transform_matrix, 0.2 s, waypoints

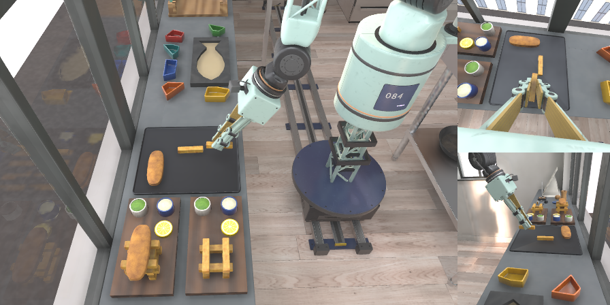R 359 -632 79, -2 -50 -86, -100 5 0, 15. Camera 1010 -631 793, -64 3 -76, 3 100 1
matrix: -0.042 -0.999 -0.024 0.359 -0.864 0.049 -0.502 -0.632 0.503 0.000 -0.865 0.079; gripper: 0.015

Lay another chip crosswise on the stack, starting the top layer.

matrix: -0.038 -0.999 -0.029 0.458 -0.863 0.048 -0.503 -0.636 0.504 0.006 -0.864 0.103; gripper: 0.013
